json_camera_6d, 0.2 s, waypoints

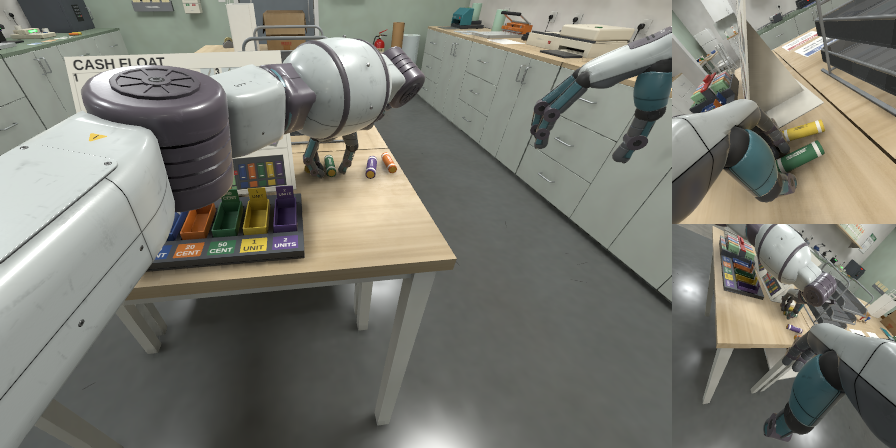R 399 -131 477, 1 78 62, -85 -32 41, 88, tips 21 3 153, 30 112 154, 6 112 155. L -12 -142 735, -6 69 72, 99 -4 11, 35, tips 21 -30 153, 30 -86 155, 6 -86 154. Base. Head -7 39. Camera 369, 0 -78 -62
{"right": {"position": [0.399, -0.131, 0.477], "rotation": [-0.522, 0.534, -0.665, -0.853, -0.322, 0.411], "gripper": 0.088, "thumb": [0.021, 0.003, 0.153], "index": [0.030, 0.112, 0.154], "middle": [0.006, 0.112, 0.155]}, "left": {"position": [-0.012, -0.142, 0.735], "rotation": [-0.106, -0.724, 0.682, 0.993, -0.038, 0.115], "gripper": 0.035, "thumb": [0.021, -0.030, 0.153], "index": [0.030, -0.086, 0.155], "middle": [0.006, -0.086, 0.154]}, "base": [0.000, 0.000, 0.000], "head": [-0.120, 0.673]}

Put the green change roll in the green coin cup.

{"right": {"position": [0.399, -0.131, 0.477], "rotation": [-0.522, 0.534, -0.665, -0.853, -0.322, 0.411], "gripper": 0.089, "thumb": [0.021, 0.004, 0.154], "index": [0.030, 0.112, 0.154], "middle": [0.006, 0.112, 0.155]}, "left": {"position": [-0.012, -0.142, 0.735], "rotation": [-0.107, -0.723, 0.682, 0.993, -0.038, 0.115], "gripper": 0.034, "thumb": [0.021, -0.031, 0.153], "index": [0.030, -0.084, 0.155], "middle": [0.006, -0.085, 0.155]}, "base": [0.000, 0.000, 0.000], "head": [-0.120, 0.673]}
